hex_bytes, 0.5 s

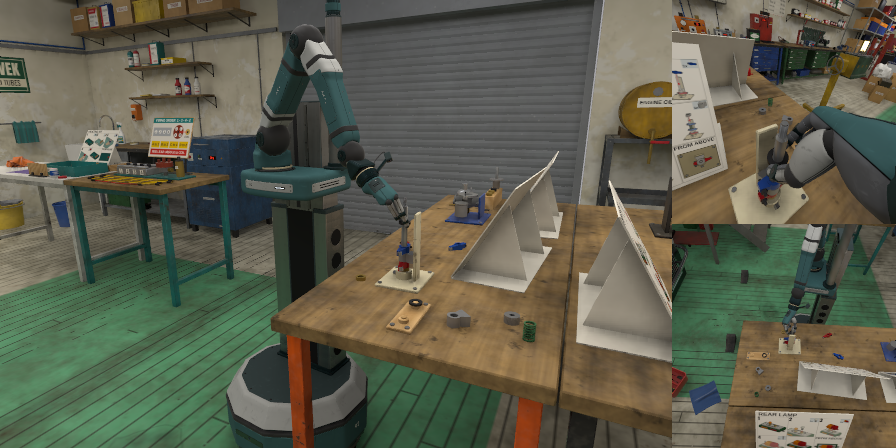R 173 302 1139, 52 85 7, 12 0 -99, 15, tips 15 26 124, 15 66 125, 6 45 62. Base. Camera 471, -1 26 97, 100 2 0

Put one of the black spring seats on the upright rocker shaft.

6B1803A13800800800FF6800800800800800800800800800800800800
